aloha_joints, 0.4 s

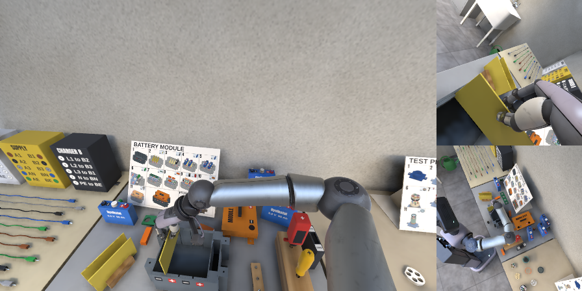R joints 105 44 73 112 -80 -40 -7, 458 20 177, 6 4 -100, 32 95 5, 0, tips 13 34 104, 20 45 105, 4 44 105, -8 36 47. Torso joints 824. Base. Head -18 32. Camera 137 -29 669, 81 -26 -53, -30 -95 0
[1.835, 0.766, 1.269, 1.961, -1.404, -0.692, -0.119, 0.00, 0.013, 0.034, 0.104, 0.020, 0.045, 0.105, 0.004, 0.044, 0.105, -0.008, 0.036, 0.047, 0.824, 0.000, 0.000, 0.000, -0.310, 0.554]

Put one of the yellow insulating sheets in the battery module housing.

[1.815, 0.762, 1.273, 1.936, -1.371, -0.694, -0.154, 0.00, 0.013, 0.047, 0.099, 0.019, 0.039, 0.103, 0.004, 0.037, 0.102, -0.008, 0.036, 0.047, 0.824, 0.000, 0.000, 0.000, -0.310, 0.554]
